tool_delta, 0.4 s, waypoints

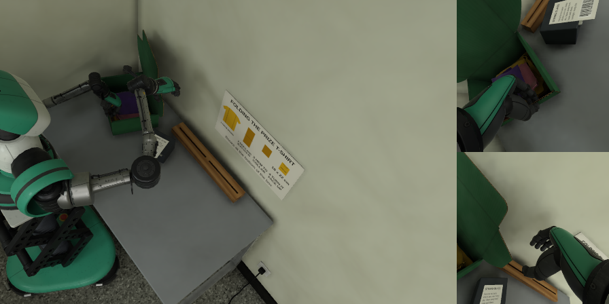R -36 1172 1024, 15 98 15, 69 -22 69, 50, tips 15 14 125, 21 79 125, 4 80 125, -13 80 122, -27 81 109. L -290 1440 1093, -29 95 -12, -87 -31 -37, 0, tips 16 -40 123, 21 -54 125, 4 -55 125, -13 -54 122, -27 -53 109. Base. Camera 1534, 16 82 54, 98 -19 0

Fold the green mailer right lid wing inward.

R500500500500500500501t500500500i500500500m500501500r500500500l500500500 L527492497499504488500t502486494i499508496m500503499r501503499l500500500 B500500500
